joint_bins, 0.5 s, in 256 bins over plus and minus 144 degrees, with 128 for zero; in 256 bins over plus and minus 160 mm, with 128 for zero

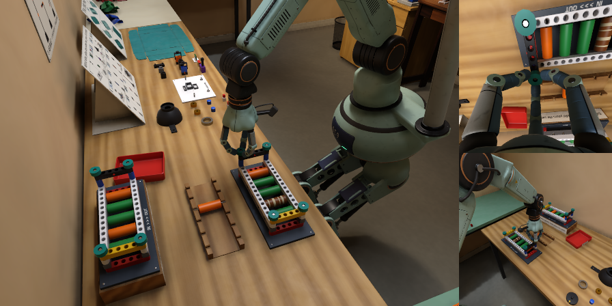R joints -17 22 100 -4 47 -36, 454 147 104, -1 0 -100, 55 83 0, 19, tips 0 -18 146, 14 9 146, -15 9 146. Torso joints 151. Base. Camera 647 838 683, -17 -75 -64, -97 25 -3

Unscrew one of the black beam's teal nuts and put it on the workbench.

128 128 128 128 128 73 7 128 128 128 128 128 128 128 128 128 128 128 128 128
